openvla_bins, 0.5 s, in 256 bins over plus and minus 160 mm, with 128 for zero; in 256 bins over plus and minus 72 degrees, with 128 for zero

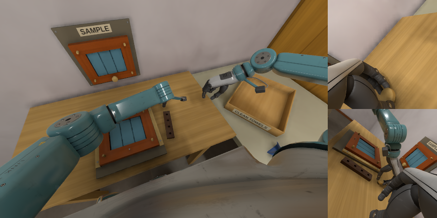R 208 -58 547, -14 56 82, -99 -16 -6, 13, tips 15 27 125, 15 67 126, 6 43 74. L -4 -35 650, 1 57 82, 16 81 -56, 23, tips 15 -28 124, 25 -66 125, 7 -66 125. Base. Camera 1403, 0 -57 -82

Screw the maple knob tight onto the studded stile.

128 128 128 128 128 128 35 128 128 128 128 128 128 128 128 128 128 128 128 128 128 128 21 127 132 129 128 127 128 127 127 129 128 128 128
